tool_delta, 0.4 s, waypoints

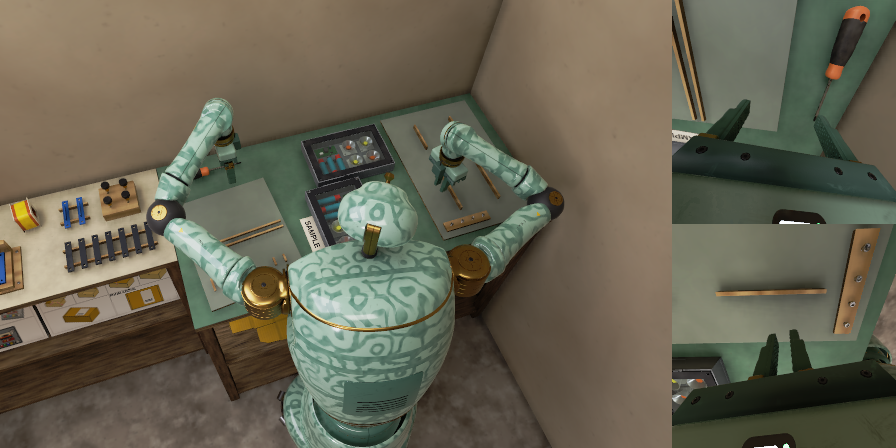R 372 1260 940, 0 100 1, 52 1 -85, 17. L -252 1230 960, 0 100 0, -35 0 94, 90. Base. Camera 2138, 4 85 53, 100 -5 0

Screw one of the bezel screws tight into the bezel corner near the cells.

R574618517499500484500 L500500500500500500500 B500500500
